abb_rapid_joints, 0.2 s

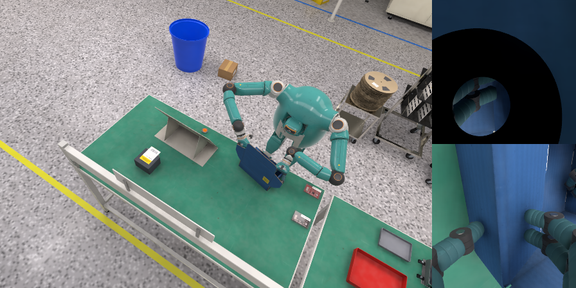R joints 78 69 -65 108 104 -53 -36, 475 -110 67, 7 58 -82, 7 81 58, 41, tips 0 -29 145, 12 28 146, -12 29 147. L joints 68 47 -72 127 13 -98 -3, 496 127 27, 77 11 -62, -4 99 13, 4, tips 0 8 145, 12 -13 145, -12 -13 145. Torso joints 457. Base. Camera 1404 208 1464, -50 -31 -81, -64 76 10
T_ROB_R: MoveAbsJ [77.9,68.8,-65.5,107.7,104.4,-53.4,-35.8], vmax, fine, tool0;
T_ROB_R: g_MoveTo 40.9;
T_ROB_R: Set_thumb [0.0,-29.4,145.3];
T_ROB_R: Set_index [11.5,28.5,146.4];
T_ROB_R: Set_middle [-11.5,28.7,146.5];
T_ROB_L: MoveAbsJ [68.5,47.4,-71.8,127.1,12.6,-98.1,-2.9], vmax, fine, tool0;
T_ROB_L: g_MoveTo 4.3;
T_ROB_L: Set_thumb [0.0,8.2,144.5];
T_ROB_L: Set_index [11.5,-13.3,145.2];
T_ROB_L: Set_middle [-11.5,-13.1,145.3];
Set_torso [456.5];
Set_base [0.0,0.0,0.0];

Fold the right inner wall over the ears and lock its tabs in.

T_ROB_R: MoveAbsJ [84.5,66.7,-71.5,109.7,94.9,-56.8,-25.0], vmax, fine, tool0;
T_ROB_R: g_MoveTo 39.9;
T_ROB_R: Set_thumb [0.0,-29.8,145.3];
T_ROB_R: Set_index [11.5,27.3,146.6];
T_ROB_R: Set_middle [-11.5,28.5,146.6];
T_ROB_L: MoveAbsJ [68.2,47.1,-72.6,126.8,11.6,-98.2,-2.6], vmax, fine, tool0;
T_ROB_L: g_MoveTo 0.0;
T_ROB_L: Set_thumb [0.0,-9.0,135.5];
T_ROB_L: Set_index [11.5,-2.7,141.1];
T_ROB_L: Set_middle [-11.5,-1.7,141.1];
Set_torso [454.5];
